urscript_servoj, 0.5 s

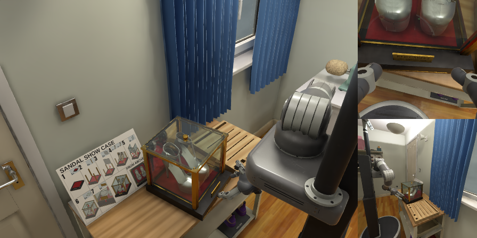R joints 83 101 7 140 -18 -85 41, 314 -45 826, 74 0 -67, 8 -99 9, 104, tips 0 -65 175, 30 124 157, 0 62 178, -30 125 157. Torso joints 963. Base. Camera -90 733 1814, 54 -61 -57, -77 -64 -4
servoj([1.4555, 1.7631, 0.1306, 2.4357, -0.3220, -1.4880, 0.7156])
rq_move(81)
set_thumb([0.000, -0.065, 0.175])
set_index([0.030, 0.124, 0.157])
set_middle([0.000, 0.062, 0.178])
set_ring([-0.030, 0.125, 0.157])
set_torso([0.963])
set_base([0.000, 0.000, 0.0000])

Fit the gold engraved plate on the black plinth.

servoj([1.4840, 1.7506, 0.0534, 2.4551, -0.4332, -1.5366, 0.7709])
set_thumb([0.000, -0.065, 0.176])
set_middle([0.000, 0.063, 0.178])
set_base([0.000, 0.000, 0.0004])
